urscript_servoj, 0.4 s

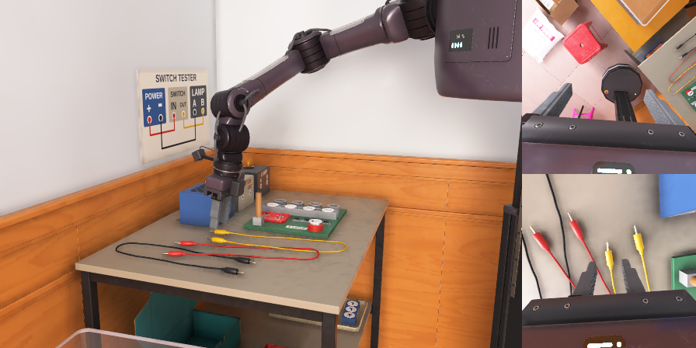R joints 65 55 -92 77 -60 -18 155, 516 -383 56, 13 -12 -98, -71 -70 0, 37. L joints 155 22 -140 91 -77 57 138, 487 202 523, 0 0 -100, 0 -100 0, 110. Torso joints 841. Base. Camera 814 724 413, -34 -92 -21, -94 34 0
servoj([1.1378, 0.9560, -1.6080, 1.3451, -1.0493, -0.3143, 2.7068]) # right
rq_move(169) # right
servoj([2.7098, 0.3904, -2.4390, 1.5966, -1.3520, 0.9903, 2.4122]) # left
rq_move(0) # left
set_torso([0.841])
set_base([0.000, 0.000, 0.0000])

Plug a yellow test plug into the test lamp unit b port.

servoj([1.1245, 0.9470, -1.6130, 1.3248, -1.0261, -0.3093, 2.6776]) # right
rq_move(187) # right
servoj([2.7090, 0.3893, -2.4395, 1.5950, -1.3520, 0.9909, 2.4116]) # left
set_base([0.000, 0.000, 0.0001])
